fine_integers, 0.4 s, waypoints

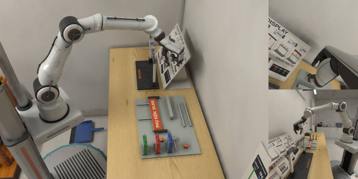R 757 -223 256, -3 -9 -100, 77 -64 3, 21, tips 21 37 176, 22 96 178, 9 62 105, -14 57 94, -31 56 85. Base. Camera -112 -1056 1168, 42 60 -68, 80 -60 -3
75703,-22275,25639,27882,12999,-1021,2073,2134,3698,17625,2155,9623,17789,932,6178,10508,-1447,5694,9399,-3052,5555,8478,0,0,0

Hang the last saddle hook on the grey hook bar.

66052,-34448,19936,25596,12778,-4473,2067,2071,3708,17625,2097,9590,17774,923,6195,10539,-1459,5706,9421,-3024,5550,8474,-17,15,0
